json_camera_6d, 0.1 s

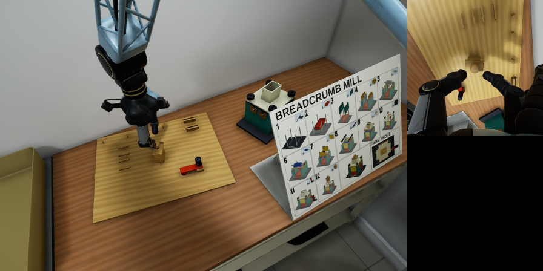R -158 1 727, 8 63 77, 1 -77 63, 35, tips 0 -30 176, 30 125 157, 0 28 178, -30 125 157. Base. Camera 653, -8 -67 -74
{"arm": {"position": [-0.158, 0.001, 0.727], "rotation": [-0.997, 0.038, 0.070, 0.015, -0.773, 0.634], "gripper": 0.035, "thumb": [0.000, -0.030, 0.176], "index": [0.030, 0.125, 0.157], "middle": [0.000, 0.028, 0.178], "ring": [-0.030, 0.125, 0.157]}, "base": [0.000, 0.000, 0.000]}

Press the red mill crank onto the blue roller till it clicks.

{"arm": {"position": [-0.158, 0.004, 0.731], "rotation": [-0.997, 0.045, 0.064, 0.006, -0.773, 0.634], "gripper": 0.041, "thumb": [0.000, -0.033, 0.176], "index": [0.030, 0.124, 0.157], "middle": [0.000, 0.032, 0.178], "ring": [-0.030, 0.125, 0.157]}, "base": [0.000, 0.000, 0.000]}
